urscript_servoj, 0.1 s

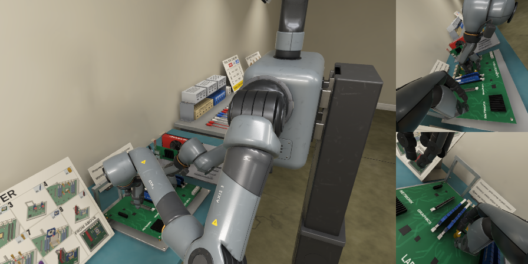R joints 12 27 -64 108 -11 -69 67, 432 3 36, 0 3 -100, 99 15 1, 6, tips 17 30 124, 25 63 125, 6 43 72, -13 40 64. L joints -4 43 -19 127 56 -69 -27, 432 171 117, 0 0 -100, -46 89 0, 0, tips 17 -36 124, 24 -56 125, 6 -44 75, -13 -40 67. Torso joints 781. Base. Camera -33 741 702, 37 -83 -43, -91 -41 0
servoj([0.2059, 0.4723, -1.1223, 1.8873, -0.1966, -1.2079, 1.1696]) # right
rq_move(238) # right
set_thumb([0.017, 0.030, 0.124]) # right
set_index([0.025, 0.063, 0.125]) # right
set_middle([0.006, 0.043, 0.072]) # right
set_ring([-0.013, 0.040, 0.064]) # right
servoj([-0.0657, 0.7505, -0.3271, 2.2173, 0.9836, -1.2108, -0.4771]) # left
rq_move(255) # left
set_thumb([0.017, -0.036, 0.124]) # left
set_index([0.024, -0.056, 0.125]) # left
set_middle([0.006, -0.044, 0.075]) # left
set_ring([-0.013, -0.040, 0.067]) # left
set_torso([0.781])
set_base([0.000, 0.000, 0.0000])

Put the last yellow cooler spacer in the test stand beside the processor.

servoj([0.2050, 0.4810, -1.1019, 1.9514, -0.1761, -1.2643, 1.1475]) # right
set_index([0.025, 0.062, 0.125]) # right
set_middle([0.006, 0.044, 0.074]) # right
set_ring([-0.013, 0.041, 0.066]) # right
set_middle([0.006, -0.044, 0.076]) # left
set_base([0.000, 0.000, 0.0001])
